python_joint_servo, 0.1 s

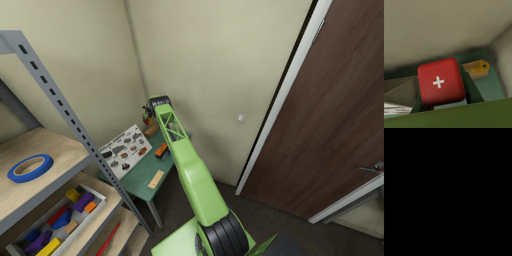R joints 7 72 48 36 38 -66, 1255 -53 219, 46 31 -83, 56 -83 0, 41. Torso joints 868. Base. Camera 13 148 1002, 66 -43 -61, -54 -84 0
arm.servo_j([0.118, 1.262, 0.841, 0.627, 0.670, -1.144])
arm.gripper.move(0.041)
torso.move(0.868)
base.move(0.000, 0.000, 0.000)

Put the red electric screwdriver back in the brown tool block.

arm.servo_j([0.118, 1.275, 0.840, 0.636, 0.661, -1.154])
arm.gripper.move(0.033)
